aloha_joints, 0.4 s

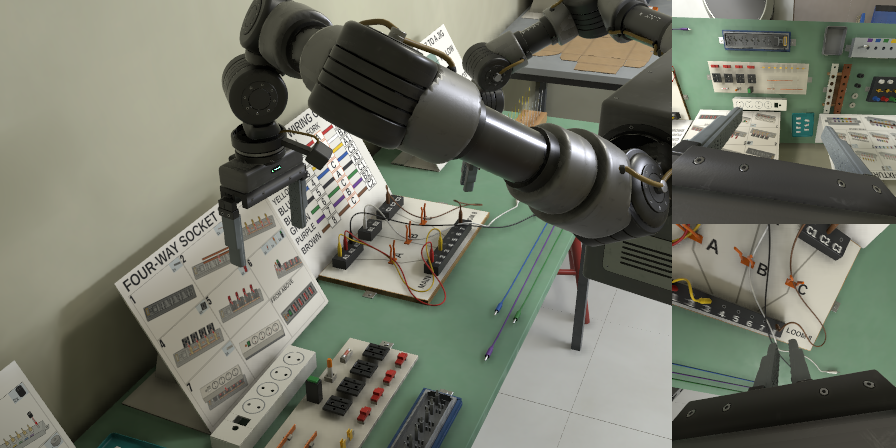R joints 97 32 -124 87 -58 -3 -82, 604 -314 134, 18 -7 -98, 73 -67 18, 15. L joints 150 51 -142 103 -83 32 127, 450 470 429, 0 0 -100, 0 100 0, 110. Torso joints 798. Base. Camera -252 1170 998, 56 -67 -49, -78 -62 -5
[2.620, 0.895, -2.481, 1.797, -1.452, 0.563, 2.218, 1.00, 1.690, 0.552, -2.161, 1.514, -1.005, -0.055, -1.437, 0.13, 0.798, 0.000, 0.000, 0.000]

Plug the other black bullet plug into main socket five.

[2.621, 0.895, -2.481, 1.796, -1.453, 0.563, 2.218, 1.00, 1.686, 0.571, -2.225, 1.465, -1.155, 0.000, -1.708, 0.13, 0.798, 0.000, 0.000, 0.000]
